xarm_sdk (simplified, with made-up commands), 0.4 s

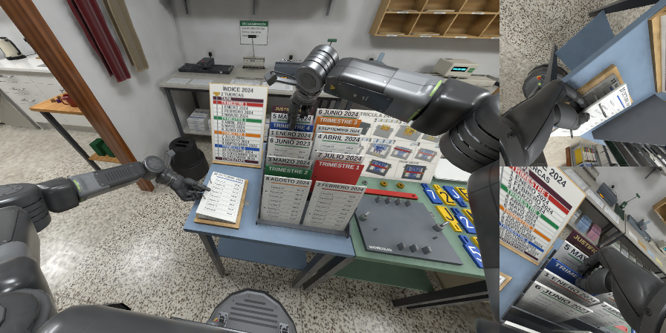R 599 -61 290, -4 0 -100, 100 -1 -4, 0, tips 15 39 125, 24 53 126, 7 54 126, -10 40 66, -21 39 59. L 460 244 42, 4 -98 -18, -5 -18 98, 0, tips 14 -38 124, 23 -52 125, 5 -52 125, -10 -43 56, -22 -42 51. Base. Head 8 45. Camera 74 14 600, 70 10 -71, 14 -99 0
right.set_servo_cartesian([599.2, -61.2, 290.0, -177.5, 0.0, 89.3])
right.set_gripper_position(0)
right.move_thumb(15.0, 39.3, 125.3)
right.move_index(24.5, 53.3, 126.0)
right.move_middle(6.5, 53.8, 125.9)
right.move_ring(-9.7, 40.0, 65.8)
right.move_little(-21.5, 39.0, 59.4)
left.set_servo_cartesian([459.9, 244.1, 41.7, 100.3, -3.5, 1.8])
left.set_gripper_position(0)
left.move_thumb(14.0, -38.0, 124.4)
left.move_index(22.9, -52.4, 125.5)
left.move_middle(5.3, -51.7, 125.2)
left.move_ring(-9.8, -43.1, 56.2)
left.move_little(-22.0, -41.7, 50.8)
base.move(0.0, 0.0, 0.0)
head.move(8.1, 45.0)

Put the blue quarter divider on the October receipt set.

right.set_servo_cartesian([599.1, -61.3, 291.0, -172.1, 0.3, 89.3])
right.move_thumb(18.0, 63.5, 115.2)
right.move_index(21.2, 44.1, 121.8)
right.move_middle(5.3, 45.7, 120.7)
right.move_ring(-9.6, 40.0, 61.0)
right.move_little(-20.2, 39.6, 55.2)
left.set_servo_cartesian([460.1, 243.2, 35.3, 116.6, -3.8, 1.0])
left.move_thumb(15.3, -54.8, 118.4)
left.move_index(21.7, -45.8, 122.3)
left.move_middle(5.1, -45.2, 121.9)
left.move_ring(-9.8, -43.3, 56.1)
left.move_little(-21.7, -41.7, 50.7)
base.move(-0.1, 0.1, 0.0)
